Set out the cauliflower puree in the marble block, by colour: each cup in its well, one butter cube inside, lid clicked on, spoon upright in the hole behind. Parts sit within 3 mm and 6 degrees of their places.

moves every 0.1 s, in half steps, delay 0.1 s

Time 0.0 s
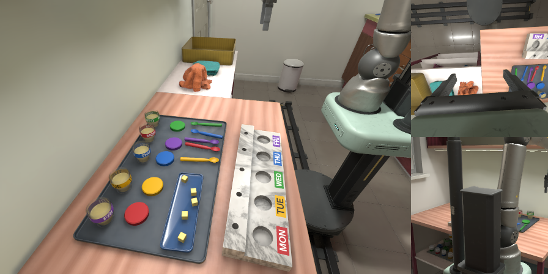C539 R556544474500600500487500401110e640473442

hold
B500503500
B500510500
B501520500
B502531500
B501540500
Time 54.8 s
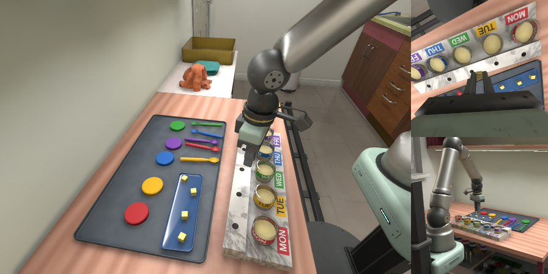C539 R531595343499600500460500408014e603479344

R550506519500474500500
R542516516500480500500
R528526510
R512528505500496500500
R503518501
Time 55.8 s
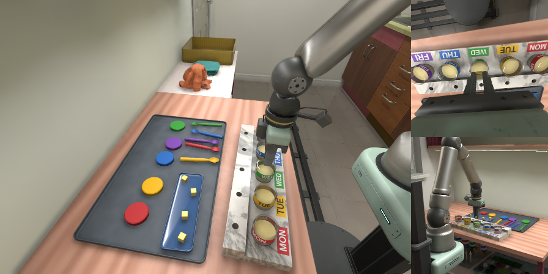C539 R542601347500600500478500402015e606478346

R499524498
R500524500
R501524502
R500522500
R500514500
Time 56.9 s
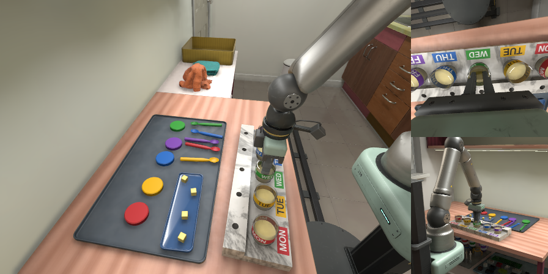C539 R541609347500600500478500402015e600481346

hold
hold
R500490500
R500474500
R500458500
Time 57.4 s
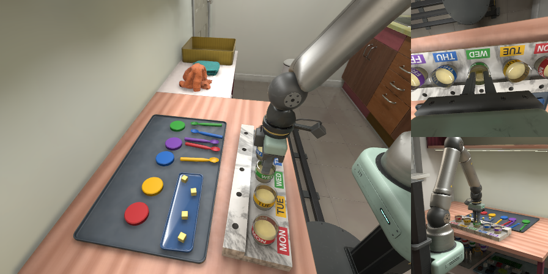C539 R541607347500600500478500402018e600480346

R499448498
R488450490
R470464477500502500500
R451480463500502500505
R435492450500502500500
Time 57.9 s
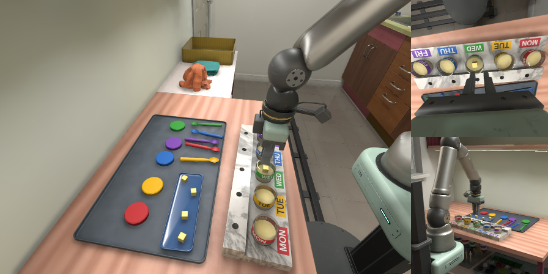C539 R537596343499600500478500403018e607478345

R425504443500504500500
R421512440500504500500
R421516440500504500500e431538484
R420516438500504500500
R421518440500504500500
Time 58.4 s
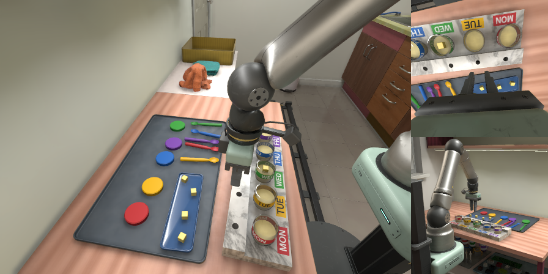C539 R514598326500600500474500403023e587488339

R423518439
R422522442498502501500
R422526442498504501500
R431534446
R443540456501502502500
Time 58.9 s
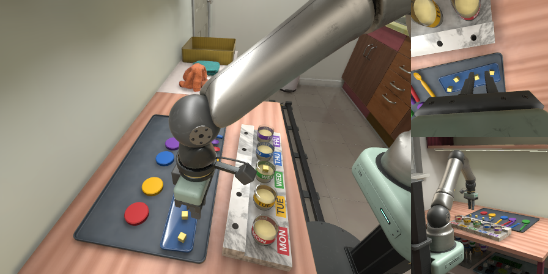C539 R494604311501600500471500404023e573500332

R460542471
R481538485
R494526497
R498510501
hold
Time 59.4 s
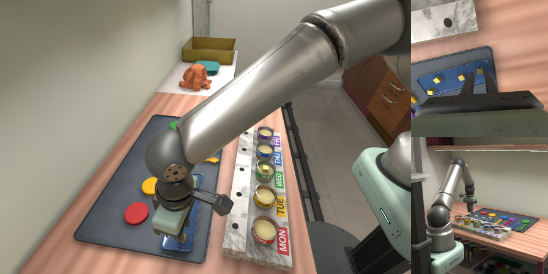C539 R487613305500600500470500404023e564512327

hold
hold
R500506500500508500500
R500514500500516500500
R499518498500518500500
R499516498500518500500
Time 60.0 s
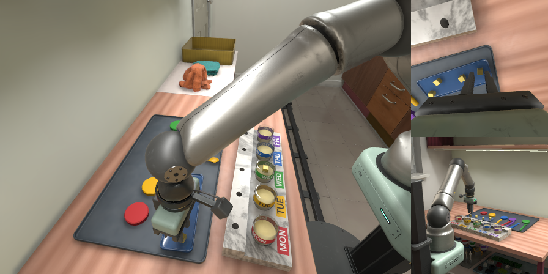C539 R487615305500600500465500406023e564512327

R500520500
R500524500
R500518500
R500508500
hold
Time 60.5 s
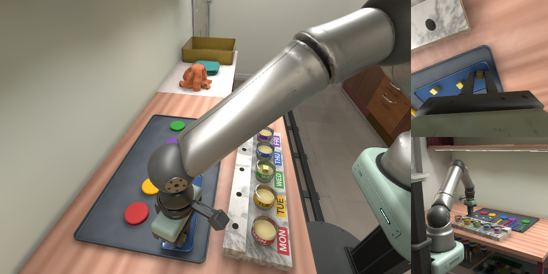C539 R487620305500600500457500410023e562515326

R500500500500502500491
R500500500
hold
hold
hold
hold
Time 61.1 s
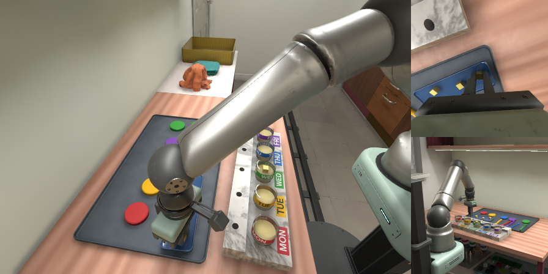C539 R487620305500600500457500410015e562515326

R503482501
R509464500500498500500
R530448500500496500500
R554442499500492500500
R573442498500488500500
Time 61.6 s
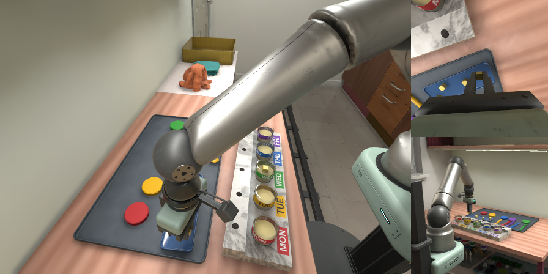C539 R492612305500600500459500409015e566510326

R585448498500486500500
R592454499500486500500
R597460499499486498500
R595468500499486498500
R590474500501486497500
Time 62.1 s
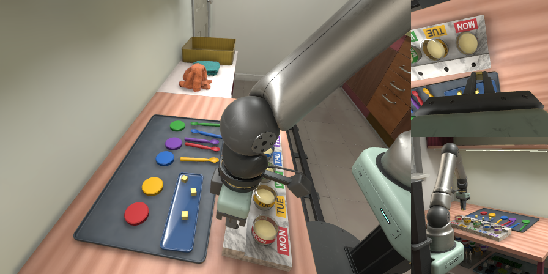C539 R516599305499600500471499404015e585490330

R576490498502490499500
R556508500500494500500
R531522499
R512526498
R504518498
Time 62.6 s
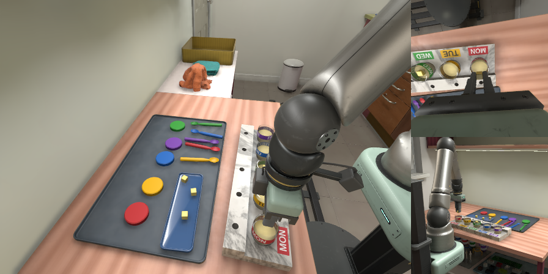C539 R532599305499600500478500402015e597483332

hold
hold
hold
R500510500
R500518500
R500524500
